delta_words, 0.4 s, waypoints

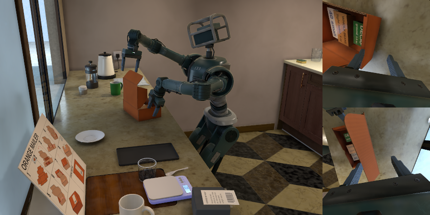R -192 400 1763, -18 98 -10, -85 -20 -48, 80. L -54 620 1643, -30 91 29, 45 41 -80, 63. Base. Camera 692, 0 34 94, 100 0 0

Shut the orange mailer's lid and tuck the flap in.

R right 11 down 75 away 7 tipaway 3 tipright 6 L down 11 tipnear 2 tipright 2 close 1 B500500500
